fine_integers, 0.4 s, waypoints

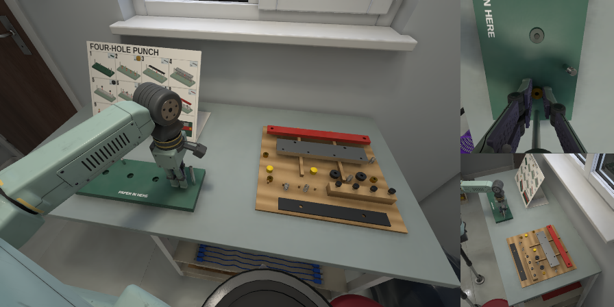R 471 307 41, 0 0 -100, 96 28 0, 15. Base. Camera 228 35 504, 62 30 -73, 43 -90 0
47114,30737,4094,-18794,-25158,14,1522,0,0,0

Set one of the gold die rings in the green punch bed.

47112,30745,4118,-18811,-25187,-80,2641,-16,7,-1
